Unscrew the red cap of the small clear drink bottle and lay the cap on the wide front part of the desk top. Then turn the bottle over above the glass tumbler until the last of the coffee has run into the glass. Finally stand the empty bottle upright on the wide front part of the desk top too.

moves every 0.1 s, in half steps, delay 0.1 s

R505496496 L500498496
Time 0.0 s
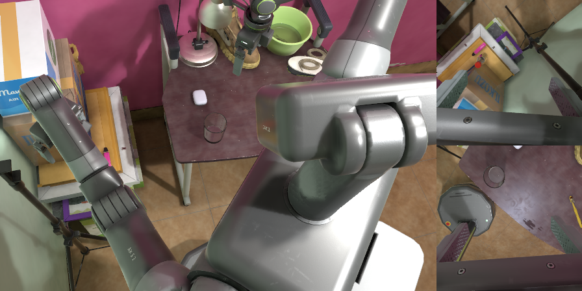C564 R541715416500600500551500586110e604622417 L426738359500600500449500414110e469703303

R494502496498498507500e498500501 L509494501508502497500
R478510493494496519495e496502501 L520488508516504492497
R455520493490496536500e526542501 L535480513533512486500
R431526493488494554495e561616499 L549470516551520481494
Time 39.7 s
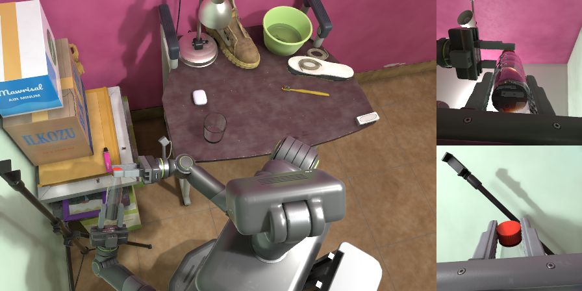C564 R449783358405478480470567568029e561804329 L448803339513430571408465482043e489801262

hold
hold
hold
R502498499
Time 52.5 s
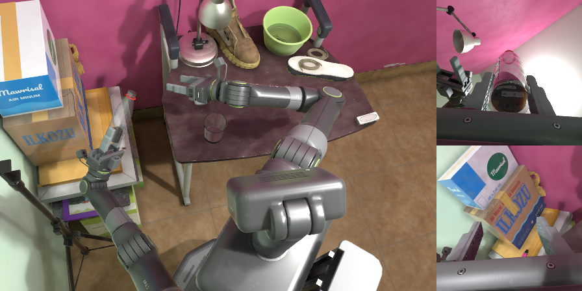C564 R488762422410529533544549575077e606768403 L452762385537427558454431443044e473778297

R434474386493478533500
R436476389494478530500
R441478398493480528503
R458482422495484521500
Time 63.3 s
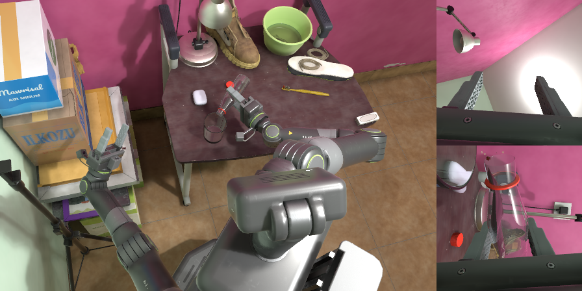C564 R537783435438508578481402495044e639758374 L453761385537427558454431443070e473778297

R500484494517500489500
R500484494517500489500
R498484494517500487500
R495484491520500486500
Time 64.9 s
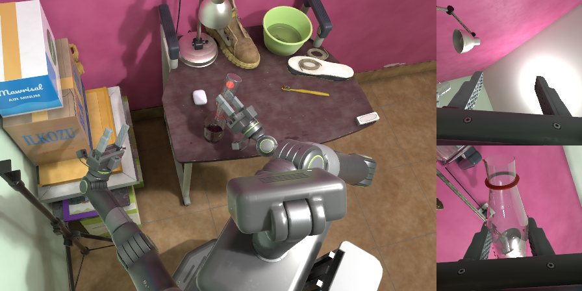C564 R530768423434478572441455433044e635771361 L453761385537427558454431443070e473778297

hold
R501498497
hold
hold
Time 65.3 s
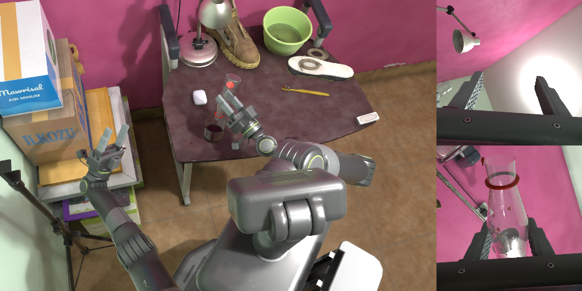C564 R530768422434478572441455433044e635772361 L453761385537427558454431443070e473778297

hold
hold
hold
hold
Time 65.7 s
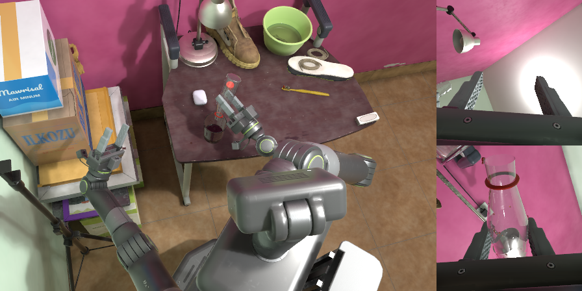C564 R530768422434478572441455433044e635772361 L453761385537427558454431443070e473778297

hold
hold
hold
R503502501493500505500
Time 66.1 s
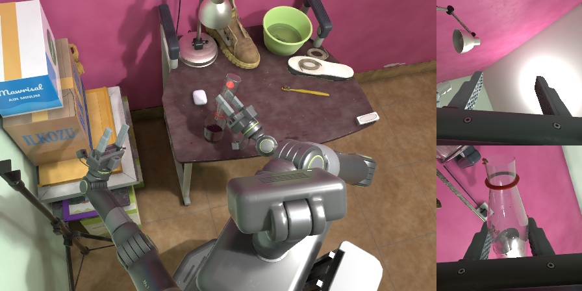C564 R530768422434478572441455433044e635772361 L453761385537427558454431443070e473778297

R507506506483500511500
R511512513471500519500
R515518518461500527500
R517522522455500529500
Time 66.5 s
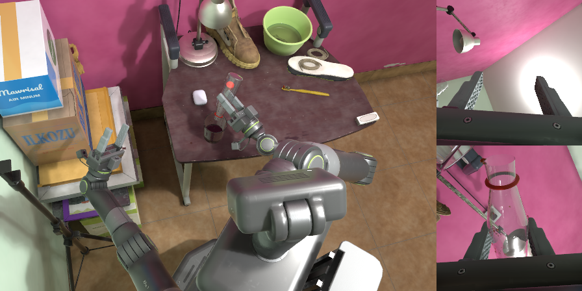C564 R531770425436484575447438442044e636769363 L453761385537427558454431443070e473778297

R517522523452500531500
R517522523450500533500
R517524522450500533500
R516524520452502531500
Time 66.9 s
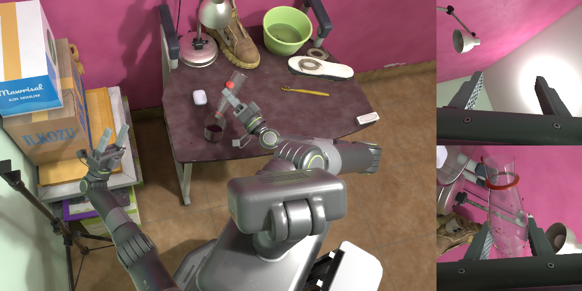C564 R535776431438498578466411471044e639761372 L453761385537427558454431443070e473778297

R516522520452502531500
R518522521452500533500
R519522523453502534500
R526524524458508537500
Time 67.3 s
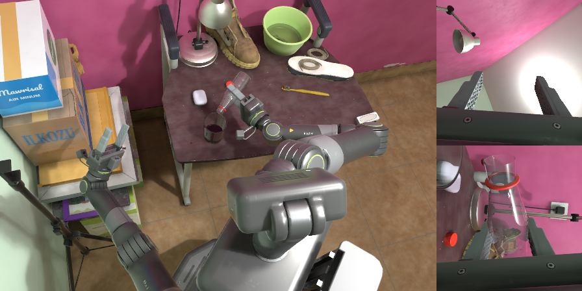C564 R539782436437512577489401507044e640748382 L453761385537427558454431443070e473778297

R534522528463514539500
R543522531469520543500
R551524534472526545500
R554524536474528546500
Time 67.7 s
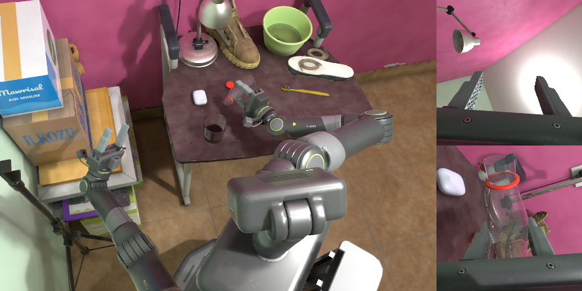C564 R547787443442515580522408533044e641746382 L453761385537427558454431443070e473778297

R552522536474528546500
R546520532474528546500
R540514528474528546500
R528504519474528544500
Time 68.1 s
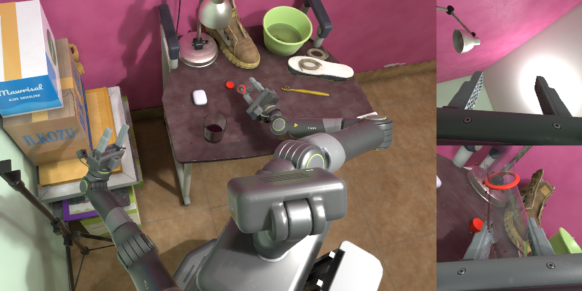C564 R557792451456514588559430541044e641748381 L453761385537427558454431443070e473778297

R516492513474528544500
R507486508474528546500
R502484506474528546500
R501484504474528544500
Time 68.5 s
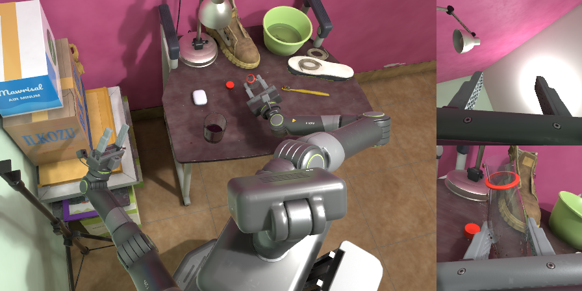C564 R560791455469520593586464536044e639746385 L453761385537427558454431443070e473778297

R501488504475526541500
R501500502480520533500
R501516502487514524500
R502526499494508513500
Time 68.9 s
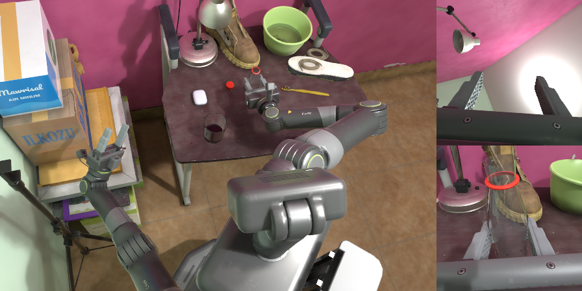C564 R560791456479530593597495524044e637745389 L452761385537427558454431443070e473778297

R501530497498502505500
R499522498
R499510498500500500528
R501502497
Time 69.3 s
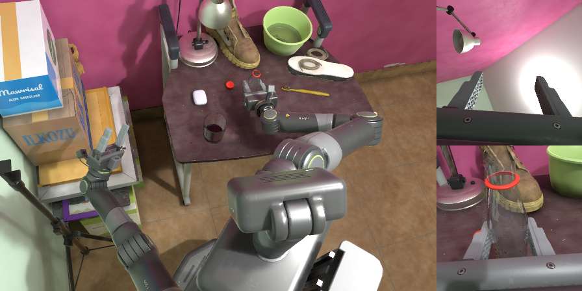C564 R560797456480531593598500521044e636753385 L453761385537427558454431443070e473778297

R501500497
hold
hold
hold
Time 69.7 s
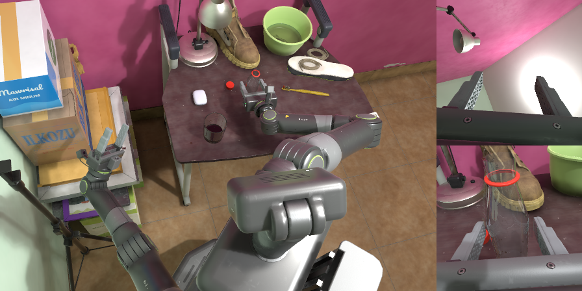C564 R560797456480531593598500521072e636753385 L453761385537427558454431443070e473778297

hold
hold
hold
R503492486
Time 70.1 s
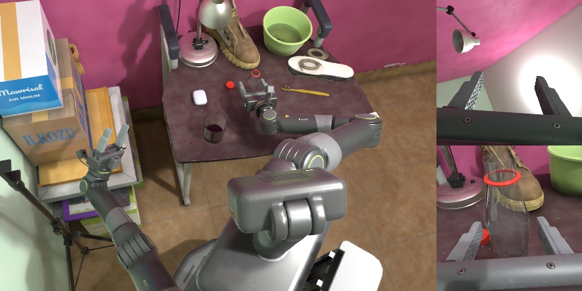C564 R560797456480531593598500521072e636753385 L453761385537427558454431443070e473778297

R507486472500500500504
R509478456
R513472442500500500507
R512468434
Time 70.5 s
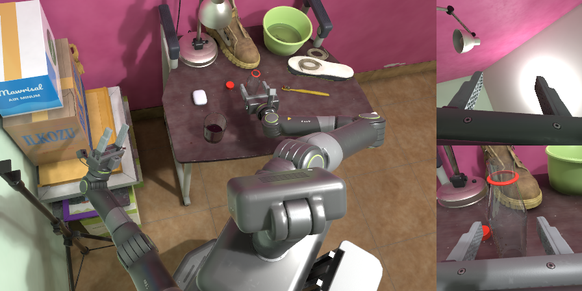C564 R562794449480531593598500521072e640749382 L453761385537427558454431443070e473778297

R512470436500500500508
R510478452
R506486470
R503492486
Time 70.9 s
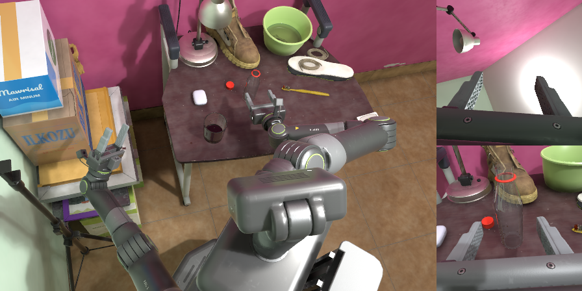C564 R564788437480531593598500521076e644746378 L453761385537427558454432443070e473778297

R502496493
hold
hold
hold
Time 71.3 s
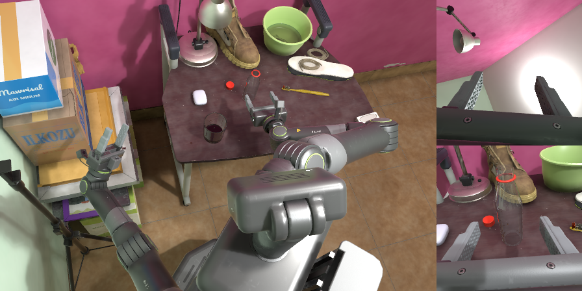C564 R565788436480531593598500521080e644746377 L453761385537427558454431443070e473778297

hold
hold
hold
hold
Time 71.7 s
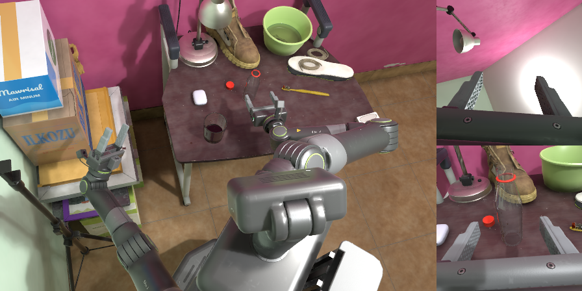C564 R565788436480531593598500521080e644746377 L453761385537427558454431443070e473778297

hold
hold
hold
hold
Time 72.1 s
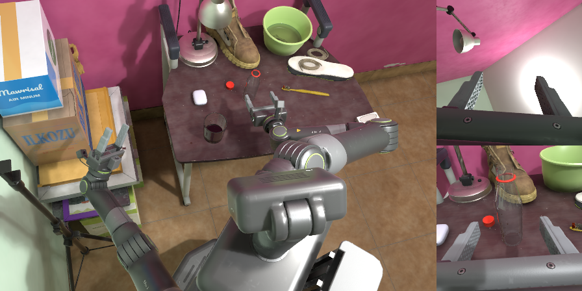C564 R565788436480531593598500521080e644746377 L453761385537427558454431443070e473778297

hold
hold
hold
hold
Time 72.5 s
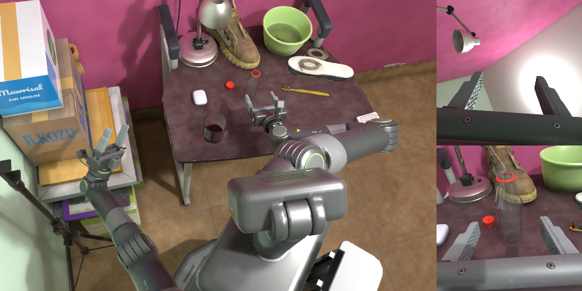C564 R564788436480531593598500521080e644746377 L453761385537427558454431443070e473778297

hold
hold
hold
hold
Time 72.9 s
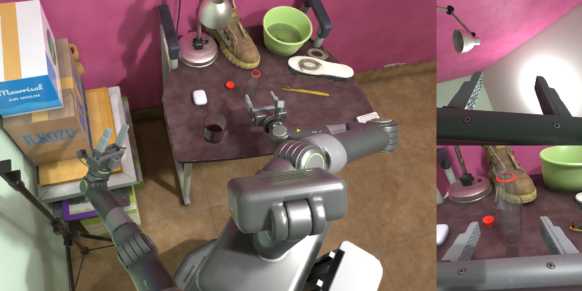C564 R564788436480531593598500521080e644746377 L453761385537427558454431443070e473778297

done
